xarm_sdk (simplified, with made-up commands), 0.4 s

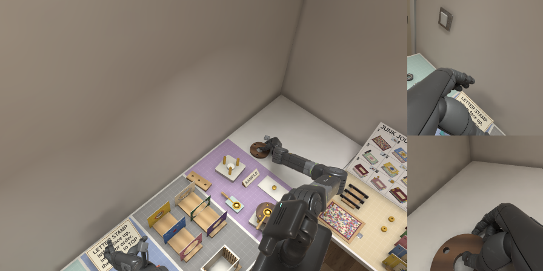R 299 -727 814, 62 -11 -78, -17 -99 1, 18, tips 16 24 125, 15 69 126, 6 44 74, -10 40 65, -22 39 59. L 469 159 1199, 46 -69 -55, -79 -60 9, 96, tips 15 12 123, 21 -106 124, 4 -106 125, -13 -107 122, -28 -104 102. Base. Camera 40 435 2336, 30 -55 -78, -87 -49 1
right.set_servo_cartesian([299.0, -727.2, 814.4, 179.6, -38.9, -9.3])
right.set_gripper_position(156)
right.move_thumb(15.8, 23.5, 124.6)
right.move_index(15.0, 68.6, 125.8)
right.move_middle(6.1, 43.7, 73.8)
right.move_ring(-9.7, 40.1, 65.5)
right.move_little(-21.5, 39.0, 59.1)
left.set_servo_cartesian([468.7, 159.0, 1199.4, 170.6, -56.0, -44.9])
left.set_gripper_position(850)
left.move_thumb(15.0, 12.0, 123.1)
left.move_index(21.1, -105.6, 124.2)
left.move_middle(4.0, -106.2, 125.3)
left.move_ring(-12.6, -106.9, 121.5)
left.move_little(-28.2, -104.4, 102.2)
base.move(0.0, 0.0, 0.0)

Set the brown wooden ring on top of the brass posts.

right.set_servo_cartesian([300.2, -724.5, 844.0, 179.5, -38.9, -9.3])
right.set_gripper_position(15)
right.move_thumb(15.4, 32.6, 122.3)
right.move_index(15.9, 60.0, 123.5)
right.move_middle(6.2, 43.8, 68.6)
right.move_ring(-9.6, 40.1, 60.3)
right.move_little(-20.0, 40.1, 55.0)
left.set_servo_cartesian([468.7, 158.8, 1199.6, 170.4, -56.0, -44.8])
